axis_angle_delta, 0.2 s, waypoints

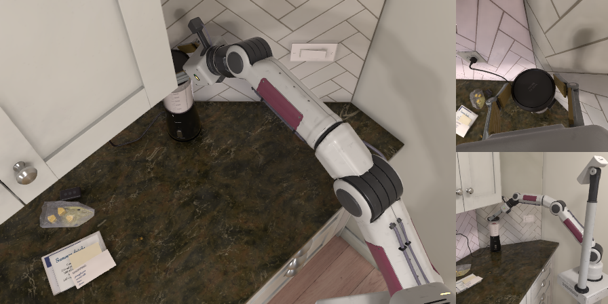R 672 490 310, 50 61 -62, 78 -63 0, 101. Camera -85 414 1291, 46 -3 -89, -12 -99 -3

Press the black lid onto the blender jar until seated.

rotation: -0.85 0.52 0.10 0.4; gripper: 9.1
